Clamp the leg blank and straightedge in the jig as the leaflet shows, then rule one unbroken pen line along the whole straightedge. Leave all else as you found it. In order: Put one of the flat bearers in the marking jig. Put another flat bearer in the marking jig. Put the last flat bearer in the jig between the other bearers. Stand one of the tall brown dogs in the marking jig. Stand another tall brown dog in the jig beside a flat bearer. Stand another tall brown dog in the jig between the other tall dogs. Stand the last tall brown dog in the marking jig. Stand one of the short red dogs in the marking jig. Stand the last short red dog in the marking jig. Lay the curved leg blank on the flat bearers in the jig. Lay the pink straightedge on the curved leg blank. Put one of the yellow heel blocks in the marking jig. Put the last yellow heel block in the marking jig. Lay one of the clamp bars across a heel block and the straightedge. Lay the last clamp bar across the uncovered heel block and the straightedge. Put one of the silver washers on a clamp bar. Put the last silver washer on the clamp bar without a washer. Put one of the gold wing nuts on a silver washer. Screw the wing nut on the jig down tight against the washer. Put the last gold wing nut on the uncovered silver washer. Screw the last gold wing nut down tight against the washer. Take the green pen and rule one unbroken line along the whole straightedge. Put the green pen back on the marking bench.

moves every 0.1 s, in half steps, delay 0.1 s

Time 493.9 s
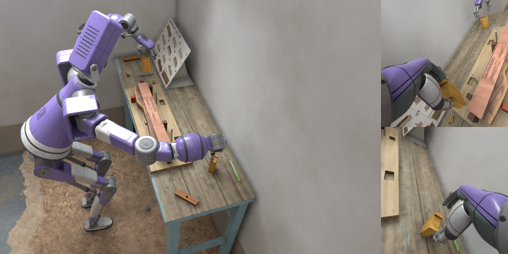C546 R552796498500600500536500593070t515504624i523589625m506590625r490540566e475749458 L457761636500600501404500528042t515482624i524425626m506425625r490458556e372744666

L533500470500538500500
L533500470500538500500
R500500500 L533500470500540500500
L535500469500540500500
L535502469500540500500
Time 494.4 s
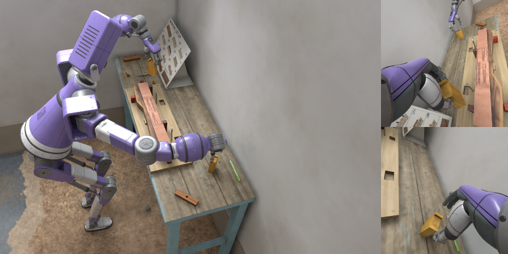C546 R552796498500600500536500593070t515504624i523589625m506590625r490540566e475749458 L466761628500600501420499560042t515482624i524425626m506425625r490458556e387744665

L532504468500540500500
L531512470500540500500
L533526470500538500500
L533552470500538500500e545516486
L532574471500536500500
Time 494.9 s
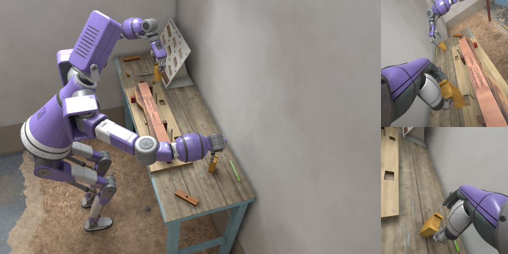C546 R552796498500600500536500593070t515504624i523589625m506590625r490540566e475749458 L475765620500600501446499584042t515482624i524425626m506425625r490458556e401747662

L526594477500530500500
L518604484500522500500
L511602491500514500500
L504588495e499532498
L501564497499502498500
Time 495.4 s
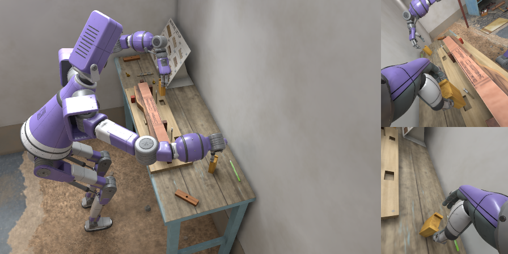C546 R552796499500600500536500593070t515504624i523589625m506590625r490540566e475749458 L480789616500600500465500594042t515482624i524425626m506425625r490458556e406757659

L500544500
L500520500
hold
L500500500
hold
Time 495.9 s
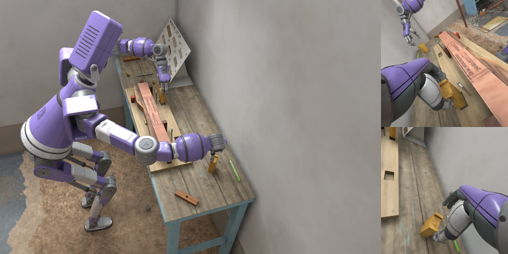C546 R552796498500600500536500593070t515504624i523589625m506590625r490540566e475749458 L480797616501600500465500594042t515482624i524425626m506425625r490458556e405759659

L500500500
L500504500
L500508500501500502500
L500512500
L501512497
L501510497
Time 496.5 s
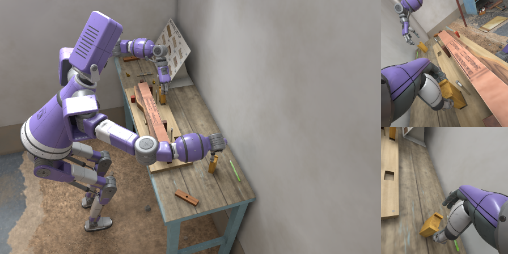C546 R552796498500600500536500593070t515504624i523589625m506590625r490540566e475749458 L480799615500600501465499594042t515482624i524425626m506425625r490458556e405760659

L500510500
L500510500
L501510502
L500512500
L500512500
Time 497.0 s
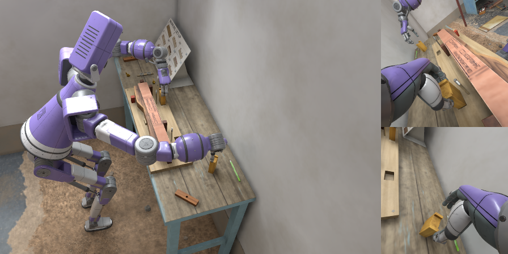C546 R552796498500600500536500593070t515504624i523589625m506590625r490540566e475749458 L480802615500600501465499594042t515482624i524425626m506425625r490458556e405761659

L500510500
L500510500
L500512500
L500512500
L500510500
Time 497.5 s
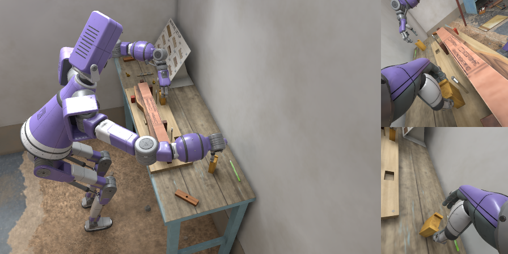C546 R552796498500600500536500593070t515504624i523589625m506590625r490540566e475749458 L480805615500600501465499594042t515482624i524425626m506425625r490458556e405762659

L500510500
hold
hold
hold
R500514500t500505500i500495500m500495500
R501530502
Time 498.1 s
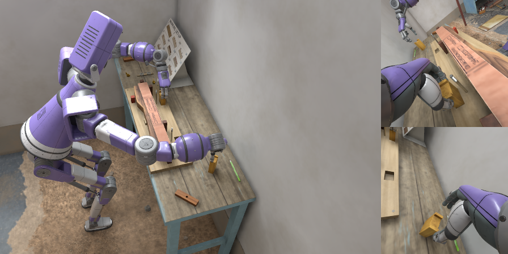C546 R552797499500600500536500593068t515505624i523588625m506589625r490540566e475749458 L480806615500600501465499594042t515482624i524425626m506425625r490458556e405763659

R501544502t500503500i500499500m500499500
R501546502500498500500t501509500i500496500m500496500r500500499
R499540503t500501500i500499500m500498500r500500501
R501532502r500500501
R500518500
